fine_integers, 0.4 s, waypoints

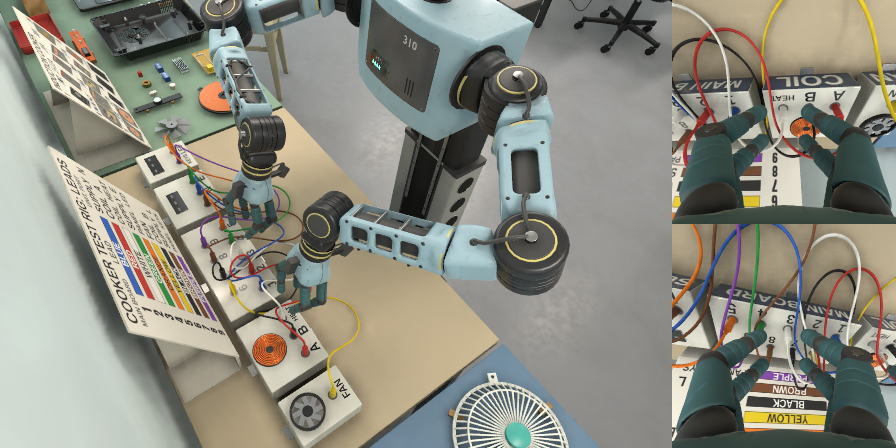R 475 -1 135, 30 8 -95, -24 97 0, 34, tips 18 -25 131, 19 25 131, -19 25 131, -19 -25 131. L 472 198 123, 31 -2 -95, 5 100 0, 34, tips 19 25 131, 19 -25 131, -19 -25 131, -19 25 131. Base. Camera 664 572 912, -36 -48 -80, -83 55 4
47492,-72,13468,-3435,28033,577,3417,1845,-2529,13089,1857,2508,13121,-1857,2533,13113,-1857,-2538,13101,47202,19811,12318,664,28235,-117,3436,1863,2533,13108,1857,-2523,13106,-1857,-2512,13106,-1857,2535,13108,0,0,0

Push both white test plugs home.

43314,-12970,20428,-1411,28269,251,3402,1845,-2483,13086,1857,2498,13108,-1857,2514,13103,-1857,-2503,13100,43997,21811,19508,107,28309,0,3461,1864,2457,13102,1857,-2486,13100,-1857,-2474,13100,-1857,2495,13102,-4,-10,-1
